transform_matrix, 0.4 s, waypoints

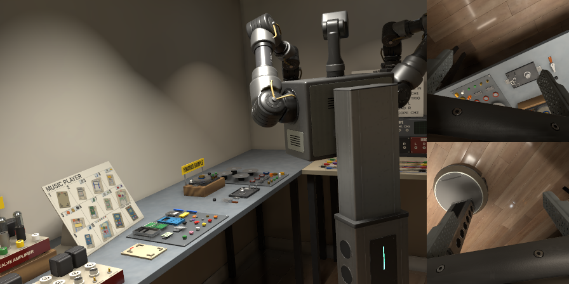R 307 -465 436, 0 0 -100, 0 -100 0, 110. L 457 -40 381, 0 0 -100, 0 100 0, 110. Base. Camera -1305 903 623, 94 -30 -16, -31 -95 -9
right matrix: 1.000 0.000 -0.002 0.307 0.000 -1.000 0.001 -0.465 -0.002 -0.001 -1.000 0.436; gripper: 0.110
left matrix: -1.000 -0.001 -0.003 0.457 -0.001 1.000 0.001 -0.040 0.003 0.001 -1.000 0.381; gripper: 0.110
base: 0.000 0.000 0.000

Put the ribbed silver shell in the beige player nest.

right matrix: 1.000 0.000 0.000 0.305 0.000 -1.000 0.000 -0.465 0.000 0.000 -1.000 0.436
left matrix: -1.000 -0.001 -0.001 0.456 -0.001 1.000 0.001 -0.041 0.001 0.001 -1.000 0.382
base: 0.055 0.000 -0.001
